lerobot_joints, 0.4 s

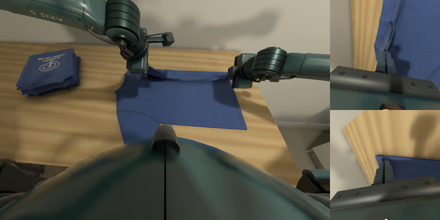R joints 103 62 -115 120 -134 60 -12, 524 -274 32, 66 -5 -75, -74 5 -67, 2. L joints 122 27 -116 116 -105 64 -1, 488 70 111, 56 -4 -82, -82 7 -57, 2. Torso joints 242. Base. Head 0 54. Camera 102 0 380, 58 0 -81, 0 -100 0
{"right_j1.pos": 102.8, "right_j2.pos": 62.0, "right_j3.pos": -114.9, "right_j4.pos": 119.7, "right_j5.pos": -133.8, "right_j6.pos": 59.8, "right_j7.pos": -12.4, "right_grip.pos": 2, "left_j1.pos": 121.7, "left_j2.pos": 27.0, "left_j3.pos": -116.0, "left_j4.pos": 116.0, "left_j5.pos": -105.1, "left_j6.pos": 64.4, "left_j7.pos": -1.1, "left_grip.pos": 2, "t1.pos": 242.2, "forward.pos": 0.0, "left.pos": 0.0, "turn_left.pos": 0.0, "pan.pos": 0.1, "tilt.pos": 54.4}

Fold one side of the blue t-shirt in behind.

{"right_j1.pos": 102.8, "right_j2.pos": 62.0, "right_j3.pos": -114.9, "right_j4.pos": 119.7, "right_j5.pos": -133.8, "right_j6.pos": 59.8, "right_j7.pos": -12.4, "right_grip.pos": 1, "left_j1.pos": 121.0, "left_j2.pos": 23.9, "left_j3.pos": -112.3, "left_j4.pos": 102.3, "left_j5.pos": -93.6, "left_j6.pos": 65.8, "left_j7.pos": -15.0, "left_grip.pos": 0, "t1.pos": 242.2, "forward.pos": -0.1, "left.pos": 0.0, "turn_left.pos": 0.0, "pan.pos": 0.0, "tilt.pos": 54.4}
